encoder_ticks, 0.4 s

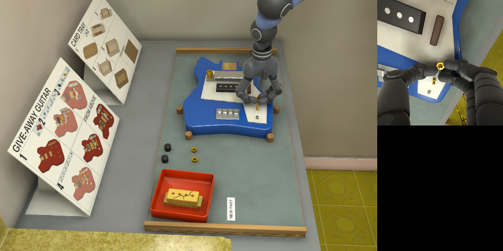R joints 123 46 -125 117 -71 16 -54, 682 -289 60, -1 0 -100, -86 -50 0, 5, tips 0 -16 159, 15 16 161, -15 6 158. Torso joints 548. Base. Camera 490 762 911, 29 -68 -67, -93 -35 -5
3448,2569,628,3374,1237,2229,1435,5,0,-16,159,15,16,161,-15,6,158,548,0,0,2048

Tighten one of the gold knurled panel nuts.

3425,2574,661,3367,1213,2220,1873,0,0,-14,158,15,14,160,-15,6,157,548,0,0,2048
